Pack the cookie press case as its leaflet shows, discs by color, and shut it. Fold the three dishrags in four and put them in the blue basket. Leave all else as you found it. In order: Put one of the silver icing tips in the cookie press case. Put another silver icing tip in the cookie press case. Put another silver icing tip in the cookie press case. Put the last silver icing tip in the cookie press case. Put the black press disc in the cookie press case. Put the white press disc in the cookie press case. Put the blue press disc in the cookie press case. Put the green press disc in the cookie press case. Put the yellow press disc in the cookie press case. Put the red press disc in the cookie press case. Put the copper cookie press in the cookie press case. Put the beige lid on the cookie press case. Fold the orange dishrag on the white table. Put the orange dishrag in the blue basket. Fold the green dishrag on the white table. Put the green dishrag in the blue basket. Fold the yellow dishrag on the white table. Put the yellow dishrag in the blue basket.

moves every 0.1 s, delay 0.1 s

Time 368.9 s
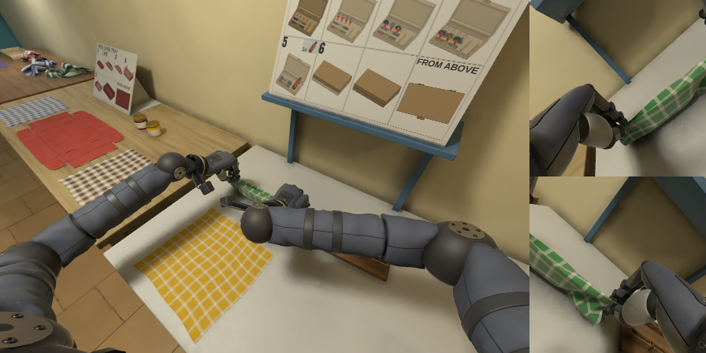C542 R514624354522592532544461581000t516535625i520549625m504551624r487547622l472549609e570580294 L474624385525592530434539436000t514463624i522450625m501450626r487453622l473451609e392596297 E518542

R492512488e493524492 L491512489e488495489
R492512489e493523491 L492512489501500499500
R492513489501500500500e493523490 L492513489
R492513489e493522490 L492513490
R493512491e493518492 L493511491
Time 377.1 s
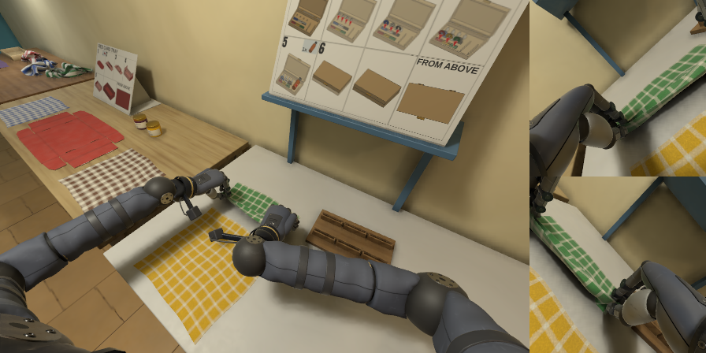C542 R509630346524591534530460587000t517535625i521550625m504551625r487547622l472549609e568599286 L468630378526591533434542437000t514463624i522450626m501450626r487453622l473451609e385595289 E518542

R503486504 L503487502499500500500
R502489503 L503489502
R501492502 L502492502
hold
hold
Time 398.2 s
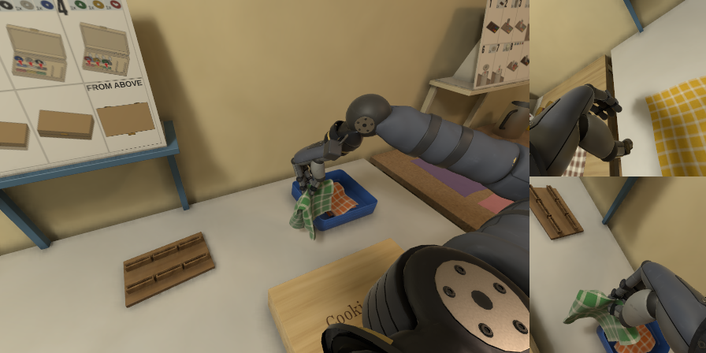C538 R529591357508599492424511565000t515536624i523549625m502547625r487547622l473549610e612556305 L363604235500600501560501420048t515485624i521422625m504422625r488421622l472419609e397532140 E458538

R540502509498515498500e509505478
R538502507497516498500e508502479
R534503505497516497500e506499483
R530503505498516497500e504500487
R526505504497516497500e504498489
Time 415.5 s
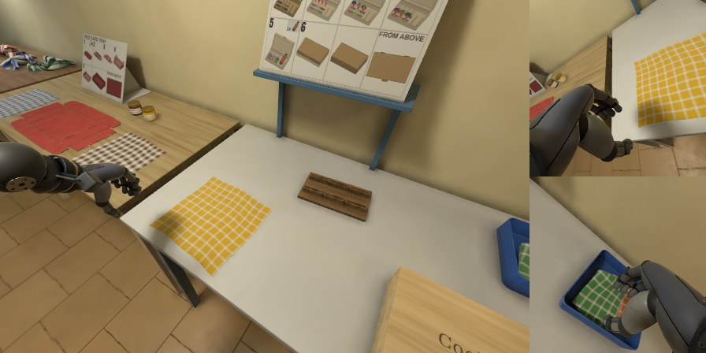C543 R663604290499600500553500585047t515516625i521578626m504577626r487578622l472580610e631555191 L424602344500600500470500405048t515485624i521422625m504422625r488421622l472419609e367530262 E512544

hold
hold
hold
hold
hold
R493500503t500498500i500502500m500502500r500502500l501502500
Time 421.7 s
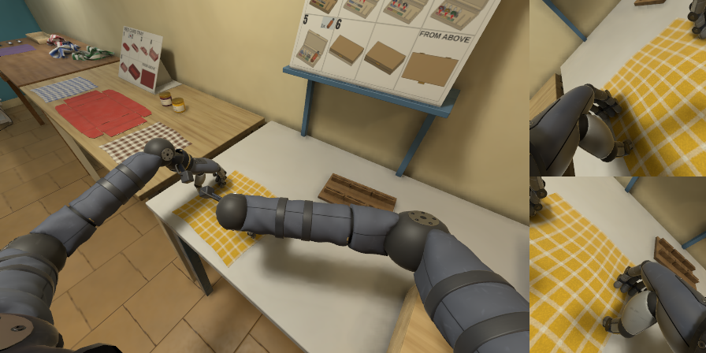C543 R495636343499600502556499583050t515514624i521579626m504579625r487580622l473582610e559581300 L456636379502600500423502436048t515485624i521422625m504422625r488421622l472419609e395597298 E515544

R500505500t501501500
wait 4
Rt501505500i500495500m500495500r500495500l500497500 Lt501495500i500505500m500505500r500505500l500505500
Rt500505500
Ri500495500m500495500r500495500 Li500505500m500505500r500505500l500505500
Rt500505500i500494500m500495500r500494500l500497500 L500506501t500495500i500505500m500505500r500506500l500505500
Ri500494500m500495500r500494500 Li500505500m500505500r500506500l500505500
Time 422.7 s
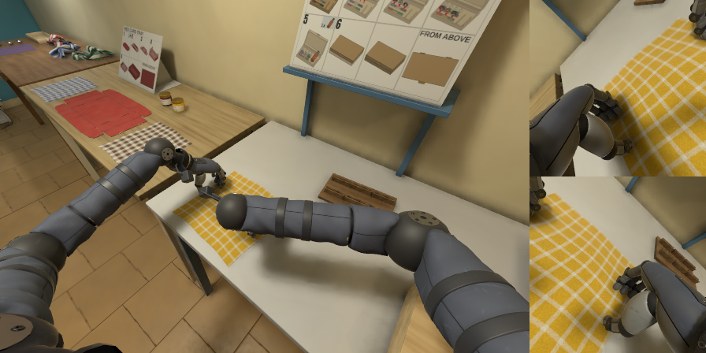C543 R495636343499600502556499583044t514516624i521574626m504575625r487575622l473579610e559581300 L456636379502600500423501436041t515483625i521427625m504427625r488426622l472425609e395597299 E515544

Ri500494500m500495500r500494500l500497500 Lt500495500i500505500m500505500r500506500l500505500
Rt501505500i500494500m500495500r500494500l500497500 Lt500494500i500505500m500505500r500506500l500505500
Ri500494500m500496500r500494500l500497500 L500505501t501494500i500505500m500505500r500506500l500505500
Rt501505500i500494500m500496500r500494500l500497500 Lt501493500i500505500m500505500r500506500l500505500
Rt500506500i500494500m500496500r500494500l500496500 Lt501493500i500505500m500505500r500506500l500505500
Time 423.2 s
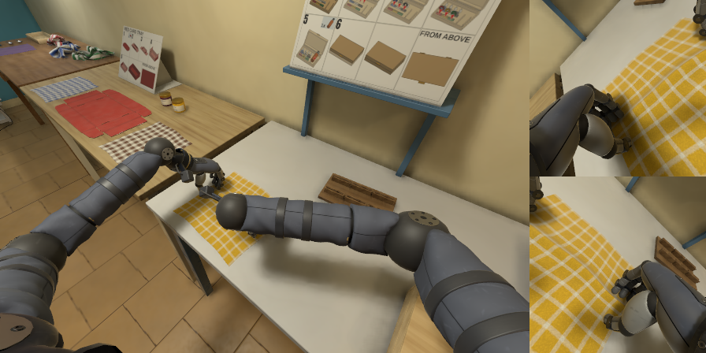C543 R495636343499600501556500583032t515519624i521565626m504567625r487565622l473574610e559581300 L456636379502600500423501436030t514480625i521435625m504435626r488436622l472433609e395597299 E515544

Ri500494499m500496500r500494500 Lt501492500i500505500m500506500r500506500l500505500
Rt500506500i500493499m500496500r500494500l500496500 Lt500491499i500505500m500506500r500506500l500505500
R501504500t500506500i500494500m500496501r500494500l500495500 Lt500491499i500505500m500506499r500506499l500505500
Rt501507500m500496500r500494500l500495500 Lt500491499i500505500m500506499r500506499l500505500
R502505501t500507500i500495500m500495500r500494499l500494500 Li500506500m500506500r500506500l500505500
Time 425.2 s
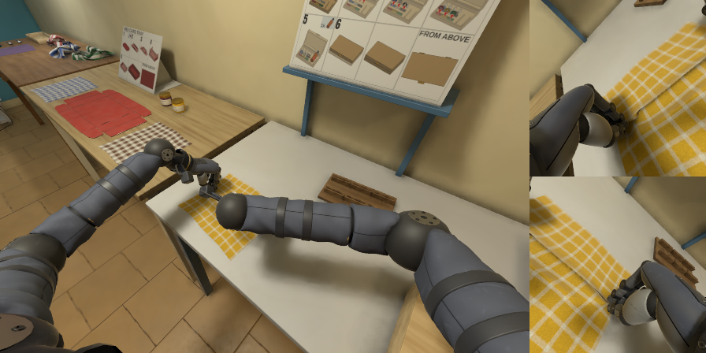C543 R495636343499600502556499583000t516536625i522548625m504551625r487547622l472549609e559581300 L456636379503600500423502436000t514457623i522455624m503451625r488453622l472451609e395597298 E515544

hold
Rt503531486i497485493
hold
L499507501
Ri499484492
hold
R501505500 L499506501
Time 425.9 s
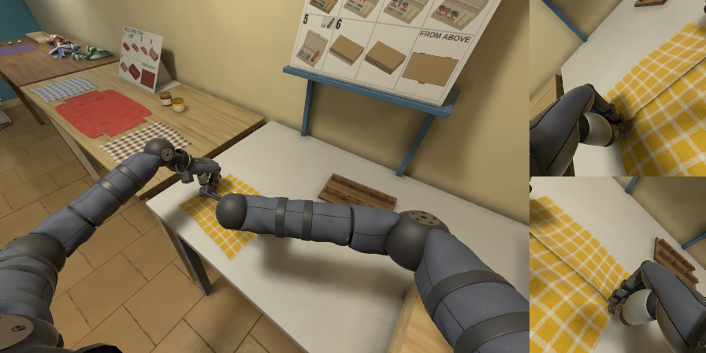C543 R495636344499600502556499583000t515537624i520549625m503550625r487547622l472549609e559581300 L456636379503600500423502436000t513456623i522454624m504450626r488453622l472451609e395597298 E515544

R501503500 L499503501
R501499500 L499499501
R501493499 L499494501
R500489499 L499489500
R500488499t504529487 L499487500
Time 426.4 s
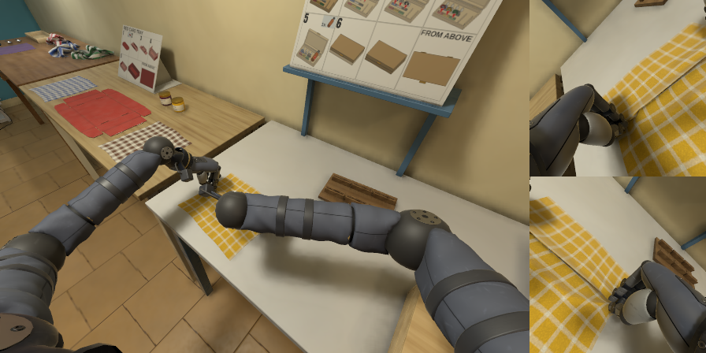C544 R495633342499600501556499583000t515538624i520550625m503549625r487547622l472549609e560579299 L456634379502600500423501436000t513455623i522454624m504451626r488453622l472451609e394595298 E515544

R500490500 L500490500
R501494500 L500495500
hold
R500501500
hold
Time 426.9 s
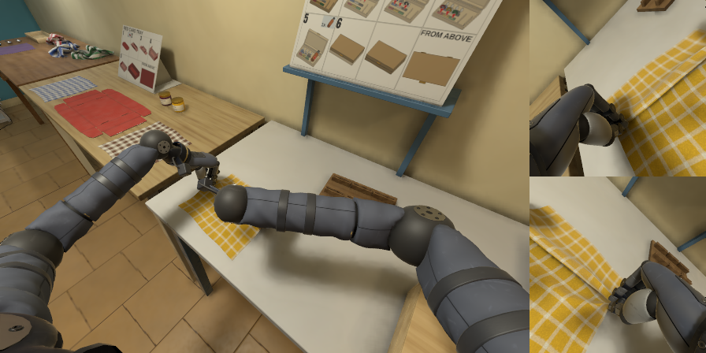C544 R496630343499600501556499583000t515539624i520550625m503549625r487547622l472549609e560578300 L456630379502600500423502436000t513455623i522454624m504451626r488453622l472451609e394595298 E515544

R500499500 L500499500
R500495500 L501495500
R500492500 L501491499
R500489500 L500487499
R500486500 L500484500
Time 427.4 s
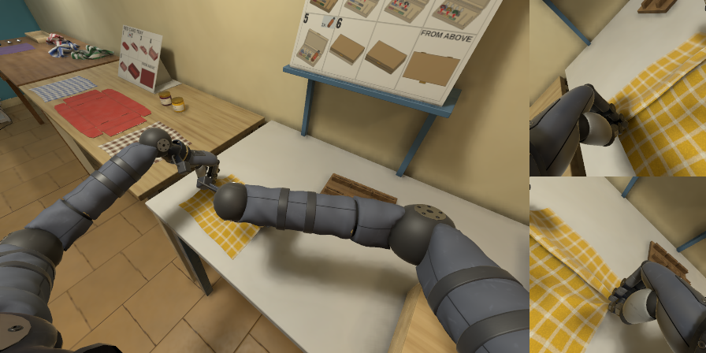C544 R495628343499600501556499583000t515539624i520550625m503549625r487547622l472549609e560577300 L456628378502600500423502436000t513455622i522454624m504450626r488453622l472451609e394594299 E515544

R500483500e501489503 L501483500
R500482500 L501483499
R499483500 L500483500
R499485500e500486503 L500485500
R500488500e500481504 L501488499
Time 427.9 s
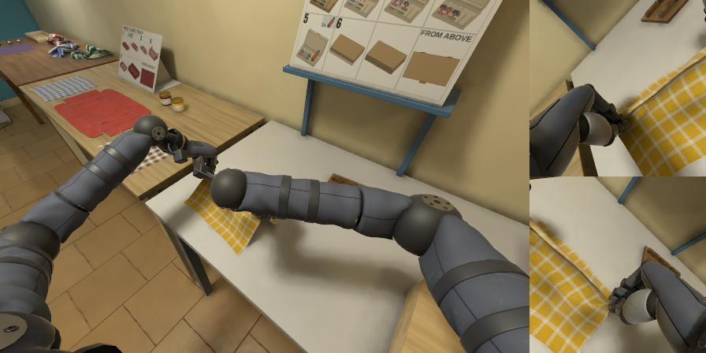C544 R495618343499600501556499583000t515539624i520550625m503549625r487547622l472549609e560571302 L456619378502600500423502436000t513455622i522454624m504450626r488453622l472451609e393590301 E515544

R500492500e500485503 L501491499
Re501494501
L500499500
hold
hold
hold
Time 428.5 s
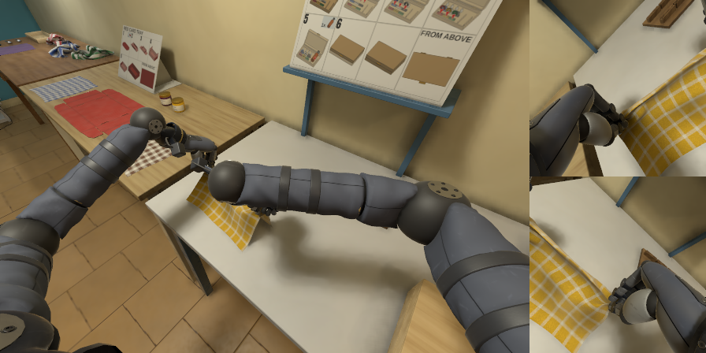C544 R495616343499600501556499583000t515539624i520550625m503549625r487547622l472549609e560567303 L456616378502600500423502436000t513455622i522454624m504450626r488453622l472451609e393590302 E515544

hold
R501496501 L501498501
R502493502501499499500 L501495501501499499500
R504489504502499498500 L502492501502499499500
R505486505503499498500 L502490502502499499500
R506484507503498498500 L503487504502498498500
R509484510503498497500 L504486505502498498500
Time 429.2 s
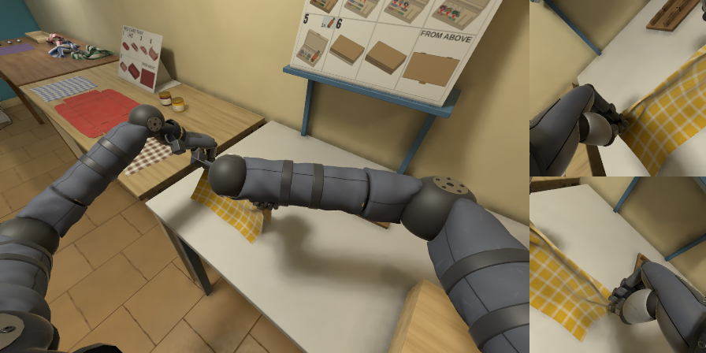C544 R497611345502600505555495584000t515539624i520550625m503549625r487547622l472549609e561563303 L457612379504600502424504435000t513455622i522454624m504450626r488453622l472451609e393589302 E515544

R511485512504498497500 L506486506503499498500
R513488514505497497500 L508488506503499498500
R514491515506495496500 L509490507504497497500
R515494515507494496500 L509491507505495497500
R515496515507494496500 L509493507506494496500
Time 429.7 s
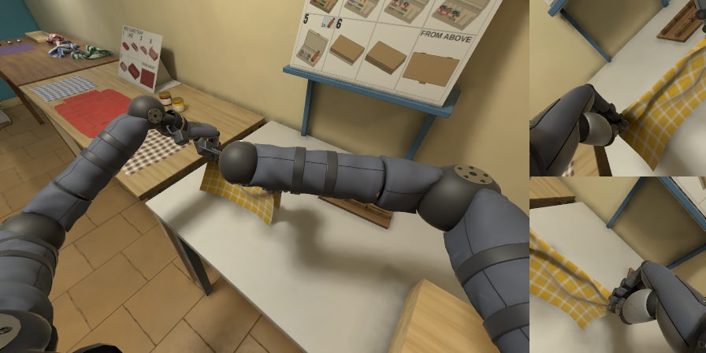C544 R504604353508599514548484586000t515539624i520550625m503549625r487547622l472549609e567559303 L461605383509599509428512432000t513455622i522454624m504450626r488453622l472451609e395589304 E515544

R515497515506495497500 L510495508507494495500
R515498515505495497500e513492498 L511496508507494496500
R516499516505495497500 L512497508506494496500
R516498516505495497500 L512498509506495496500
R516498515505495497500 L512498509506495497500
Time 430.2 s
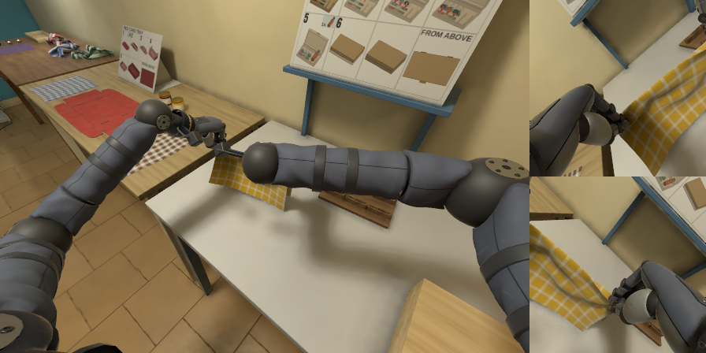C544 R512602362512596525538472588000t515539624i520550625m503549625r487547622l472549609e575555301 L467602388514597522437526427000t512454622i522454624m503450627r488453622l472451609e398593304 E515544

R516498515506495497500 L512498509506494497500m501510494
R516498516506496497500 L512498509506494496500
R516498516505496497500 L513498509506495496500
R515498515505495497500 L512498509506495497500
R514498514505496497500e511497496 L511499508505495497500
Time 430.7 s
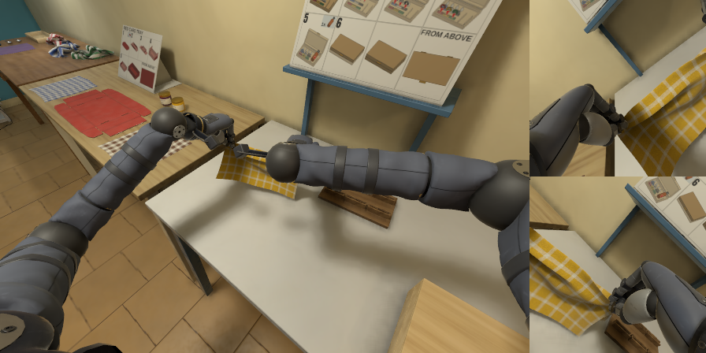C544 R521601371515592536528461588000t514539624i520550625m503549625r487547622l472549609e582555299 L474601394518592534447538424000t511454622i521455624m502450626r488453621l472451609e404597305 E515544

R512498511504497498500e508495497 L509498506504496498500
R509499508503497499500 L506498505504497498500
R505500506502498499500 L505500503
R503500503501499499500 L502500502501499499500
hold
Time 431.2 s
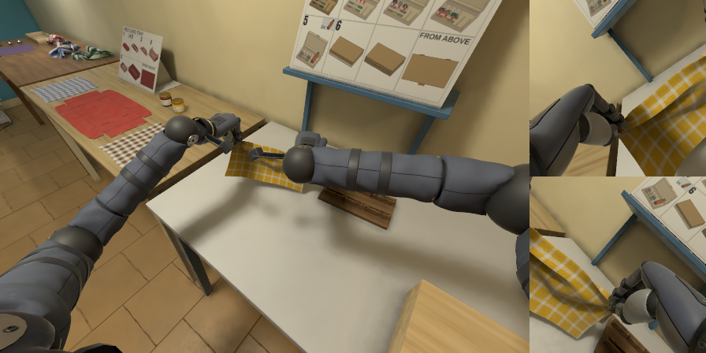C544 R526602377516590542522456587000t514539624i520550625m503549625r487547622l472549609e584555299 L478602397519589541453545424000t511454622i521455624m502450626r488453621l472451609e407600305 E515544

hold
hold
hold
hold
hold
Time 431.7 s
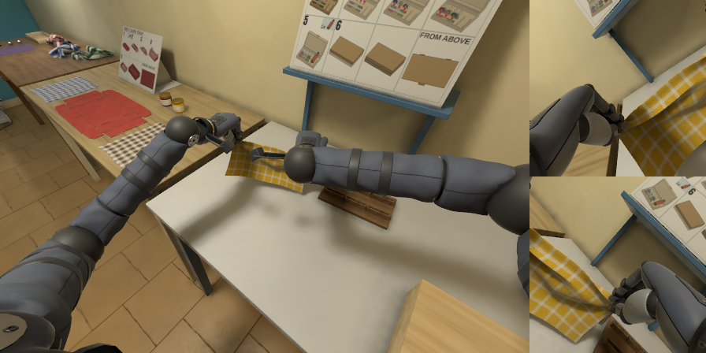C544 R526601377516589542522455587000t514539624i520550625m503549625r487547622l472549609e585555298 L478601397519589541453545424000t511454622i521455624m502450626r488453621l472451609e407601305 E515544

hold
hold
hold
hold
hold
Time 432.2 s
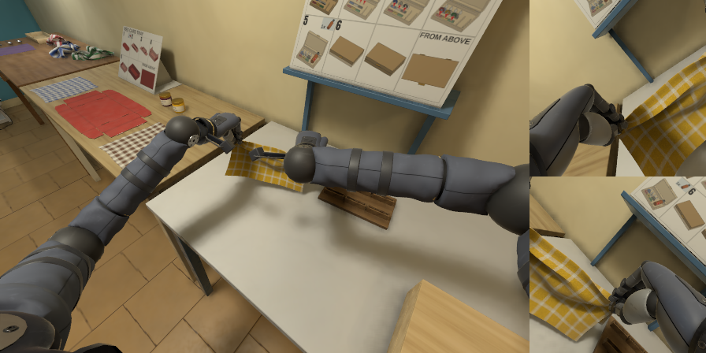C544 R526601377516589542522455587000t514539624i520550625m503549625r487547622l472549609e585555298 L478601397519589541453545424000t511454622i521455624m502450626r488453621l472451609e407601305 E515544

hold
hold
hold
hold
hold
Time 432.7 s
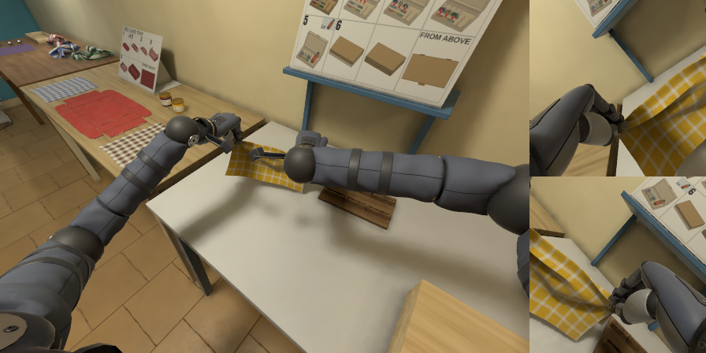C544 R526601377516589542522455587000t514539624i520550625m503549625r487547622l472549609e585555298 L478601397519589541453545424000t511454622i521455624m502450626r488453621l472451609e407601305 E515544

hold
R500500500501500500500 L500500499502501500500
L500500499504501500500
R500501500501499499500 L500501499506501499500
R500501500502499499500 L500501499509502498500
R500501500502500499500 L500502499511503498500
R500501500502500499500 L500502499512503498500
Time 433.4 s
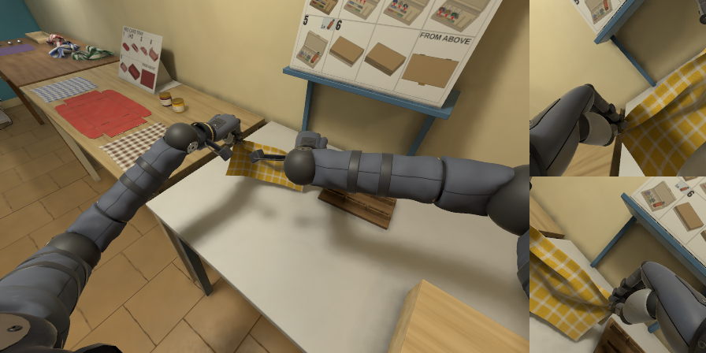C544 R526602377516588544520453586000t514539624i520550625m503549625r487547622l472549609e585555298 L478602397522584550452554431000t511454622i521455624m502450626r488453621l472451609e405604300 E515544

R500501501502499498500 L500502499512504498500
R500501501502499498500 L500502499513504498500
R500501501503499499500 L500503500513503498500
R500502500503499499500 L500503500512503498500
R501501500502499499500 L500502500511503498500
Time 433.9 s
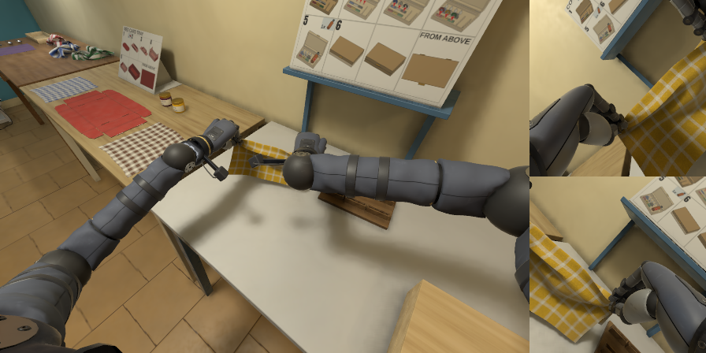C544 R526602378518586549518449584000t514539624i520550625m503549625r487547622l472549609e585556298 L478602398529569567450570449000t512454622i521455624m502450626r488453621l472451609e402607294 E515544

R500501500502500499500 L500502499509503498500
R500501500501500499500 L500502499507502499500
R500500500501499499500 L500501500505501499500
hold
R500500500 L501500500501500500500
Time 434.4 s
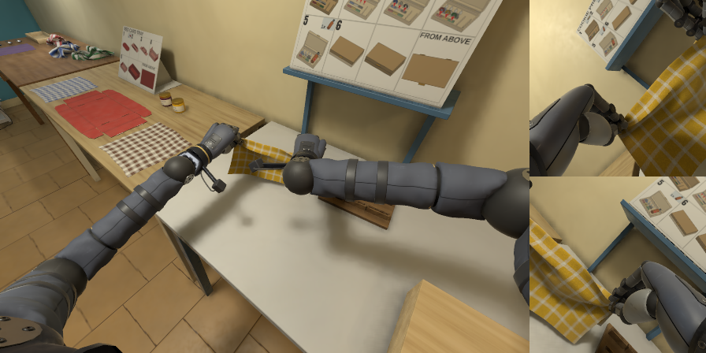C544 R526603378519584551516446583000t514539624i520550625m503549625r487547622l472549609e585557298 L478603398533558575450578462000t512454622i521455624m502450626r488453621l472451609e402609292 E515544

hold
hold
hold
hold
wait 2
R500502500 L500502500
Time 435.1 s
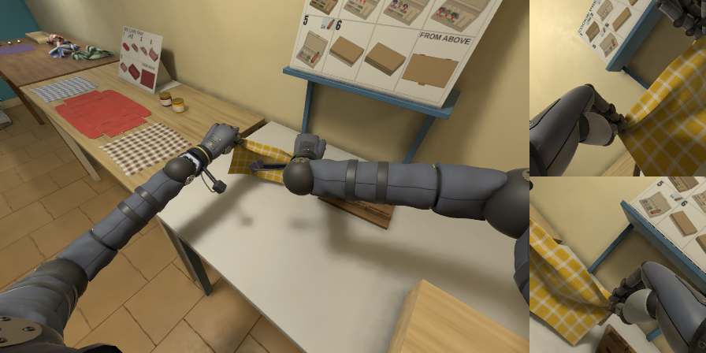C544 R526603378519584551516446583000t514539624i520550625m503549625r487547622l472549609e584557298 L478603398533558575450578462000t512454622i521455624m502450626r488453621l472451609e402609292 E515544

R500505499 L499505499
R500508499500501500500 L499509499
R500510498 L499511499
R498513495 L498512496499501500500
R497513492499500500500e497505501 L497513492
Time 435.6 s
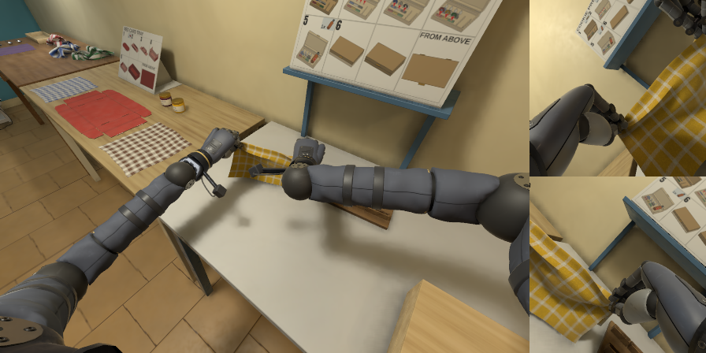C544 R526608377520584551517446583000t514539624i520550625m503549625r487547622l472549609e584560298 L478608397533558574450578462000t512454622i521455624m502450626r488453621l472451609e401610290 E515544

R495510489e498501501 L495510489
R494506487 L494506487
R494505485 L494505485
R494505484 L494505485
R494505485 L494505485
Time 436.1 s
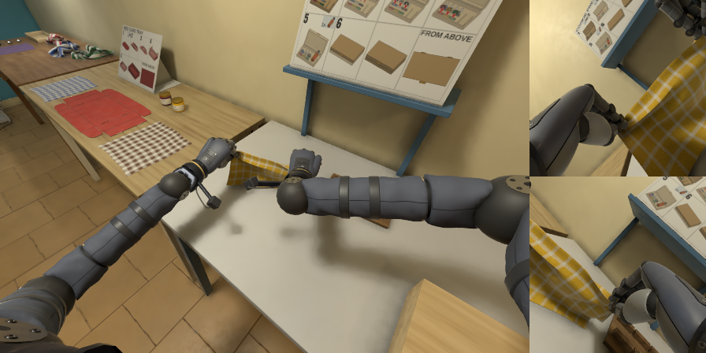C544 R523611370520584550517447583000t514539624i520550625m503549625r487547622l472549609e583561299 L475611390533558574450578462000t512454622i521455624m502450626r488453621l472451609e398612283 E515544

R494506486 L494506486499499500500
R494507486499500500500 L494506486498499499500
R494507486 L494506486497499499500
R495506488e497501501 L495505488497499500500
R496505490 L496504490498499500500
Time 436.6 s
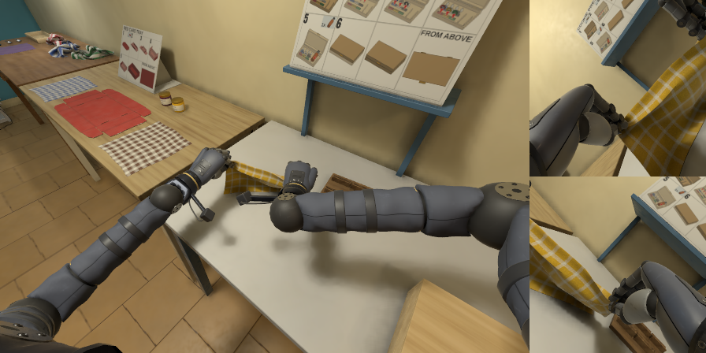C544 R520614362519585550517447583000t514539624i520550625m503549625r487547622l472549609e582563299 L471614382533561572451576458000t512454622i521455624m502450626r488453621l472451609e396614275 E515544

R497503492499500500500 L497504493498499500500
R498502494 L498503495
R499501498 L499501497
hold
L500500500
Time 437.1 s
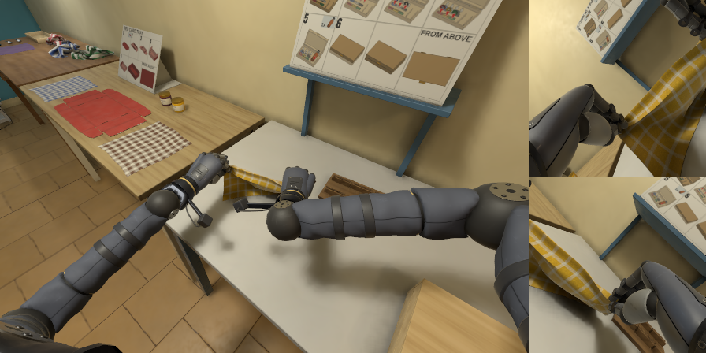C544 R519615360519585549517448584000t514539624i520550625m503549625r487547622l472549609e581564299 L470616380532562572452576456000t512454622i521455624m502450626r488453621l472451609e395614272 E515544

hold
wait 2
R501498501 L501498502499502500500
R502496503 L502495505499504500500
R503494506 L503492508498506500500
R503493508501500500500 L505491509497508500500
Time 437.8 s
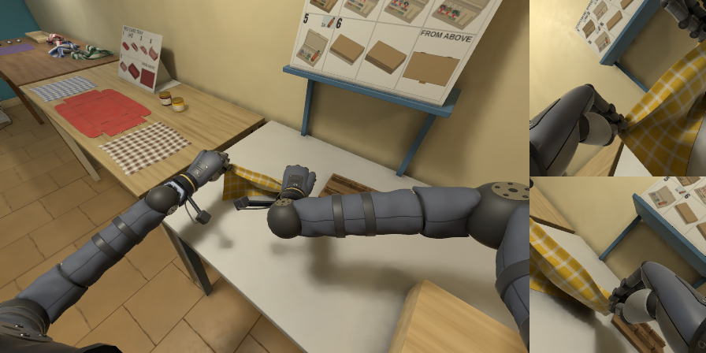C544 R519614361519585549517448584000t514539624i520550625m503549625r487547622l472549609e582563299 L472614382536563568449575457000t512454622i521455624m502450626r488453621l472451609e391608278 E515544

R504491509 L505489511497509500500
R504491509 L505488511497510500500
R504491508 L505489511497510500500
R504493507501500500500 L502491510497508500500
R503493507 L500492508497507500500
